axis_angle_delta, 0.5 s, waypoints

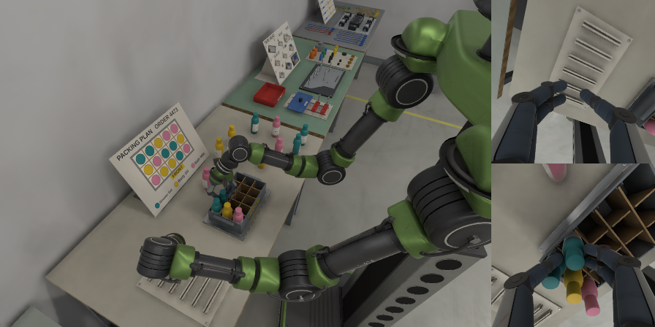R 584 -103 117, -2 -4 -100, -83 -56 4, 31, tips 0 -25 145, 12 24 147, -12 24 147. L 639 243 170, 0 0 -100, 6 -100 1, 19, tips 0 19 145, 12 -17 147, -12 -18 147. Base. Camera 411 588 1018, 9 -70 -71, -98 -17 4

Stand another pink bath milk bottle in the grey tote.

right position: 0.2 -0.2 5.5; gripper: 3.2; thumb: 0.0 -0.1 0.1; index: 0.0 0.0 0.0; middle: 0.0 0.1 0.0
left gripper: 1.9; thumb: 0.0 0.0 0.0; index: 0.0 0.0 0.0; middle: 0.0 0.1 0.0
base: 0.0 0.0 0.0
